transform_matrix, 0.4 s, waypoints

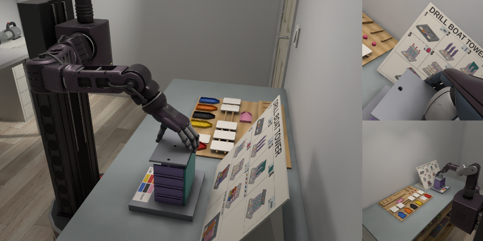R 527 -463 977, 1 6 -100, 100 -4 0, 81, tips 12 -13 102, 18 91 103, 4 88 105, -10 90 102, -24 84 88. Base. Camera 687 -1152 1419, -19 86 -47, 98 22 1
matrix: 0.040 0.999 0.006 0.527 0.997 -0.040 0.060 -0.463 0.061 0.004 -0.998 0.977; gripper: 0.081; thumb: 0.012 -0.013 0.102; index: 0.018 0.091 0.103; middle: 0.004 0.088 0.105; ring: -0.010 0.090 0.102; little: -0.024 0.084 0.088
base: 0.000 0.000 0.000

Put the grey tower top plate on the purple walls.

matrix: 0.039 0.999 0.007 0.526 0.997 -0.040 0.058 -0.462 0.059 0.005 -0.998 0.965; gripper: 0.075; thumb: 0.012 0.001 0.106; index: 0.018 0.084 0.105; middle: 0.004 0.086 0.106; ring: -0.010 0.086 0.103
